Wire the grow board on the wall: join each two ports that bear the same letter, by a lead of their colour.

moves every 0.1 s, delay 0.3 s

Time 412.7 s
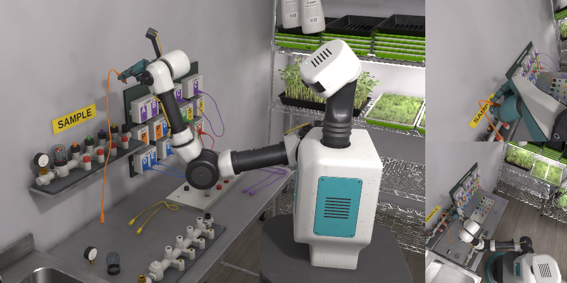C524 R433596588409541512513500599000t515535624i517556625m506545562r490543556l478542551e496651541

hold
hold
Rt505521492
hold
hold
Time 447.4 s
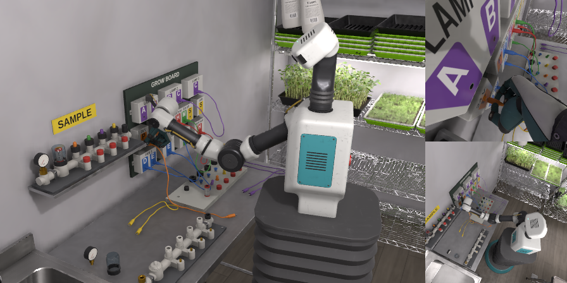C524 R436691668437577490541544580001t519535606i518556609m507545562r490543556l478542551e520676615

R495498502499498500500
R495498502498499497500
R494498501499502497500
R494498501500504499500
R494499500501504501500
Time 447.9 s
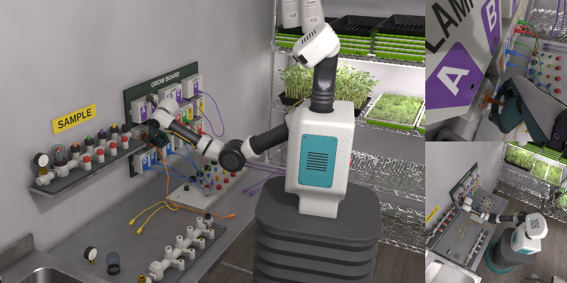C524 R435691668435576490539544581001t519535606i518556609m507545562r490543556l478542551e520676615

R494499501501501502500
R495499502500498501500
R496499501500497500500
R498499500
R499499499
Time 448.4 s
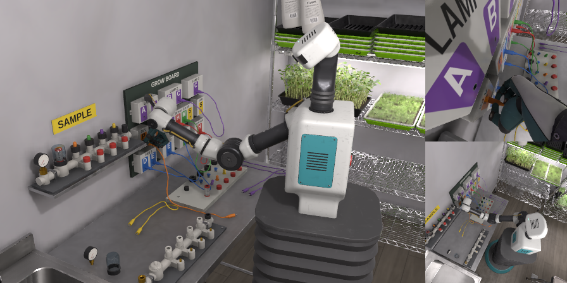C524 R435691668436577492543544579001t518535606i518556609m507545562r490543556l478542551e519674614

hold
R499499499
hold
hold
R500498498t502512494i503487491
